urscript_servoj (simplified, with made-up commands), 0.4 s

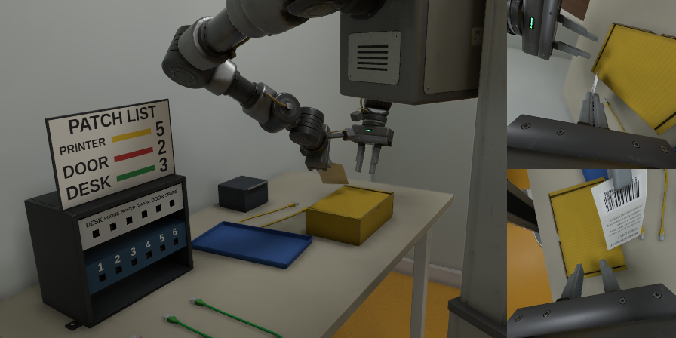R joints 83 28 -119 86 -46 15 31, 502 -175 140, -18 33 -93, 88 47 0, 30. L joints 75 15 -124 104 3 -42 5, 505 -48 175, 50 -60 -62, -44 44 -78, 0. Torso joints 906. Base. Camera -513 625 501, 88 -39 -27, -42 -91 -4
right: servoj([1.4535, 0.4892, -2.0790, 1.4981, -0.8030, 0.2682, 0.5444])
right: rq_move(186)
left: servoj([1.3016, 0.2700, -2.1722, 1.8206, 0.0532, -0.7314, 0.0937])
left: rq_move(255)
set_torso([0.906])
set_base([0.000, 0.000, 0.0000])

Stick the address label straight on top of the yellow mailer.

right: servoj([1.4521, 0.4883, -2.0796, 1.4947, -0.8024, 0.2696, 0.5427])
left: servoj([1.1045, 0.3158, -2.1522, 1.8229, 0.3479, -0.5909, -0.4050])
set_base([0.000, 0.000, 0.0001])
